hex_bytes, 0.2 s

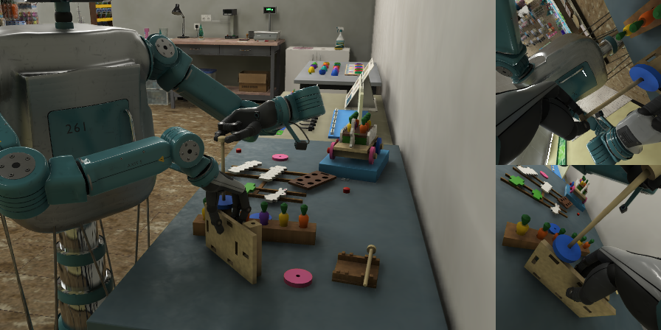R -44 455 950, 2 100 -2, 82 -1 58, 19, tips 15 29 125, 24 63 125, 7 63 125. L -52 283 1020, -55 20 -81, 83 -2 -56, 6, tips 15 -32 124, 16 -60 126, 6 -45 63. Base. Camera 1403, 0 32 95, 100 0 0

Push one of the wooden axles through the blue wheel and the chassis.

800800800800800800CE180080080080080080080080080084B80581A8048167F0FFF800800800800800800800800800800800800
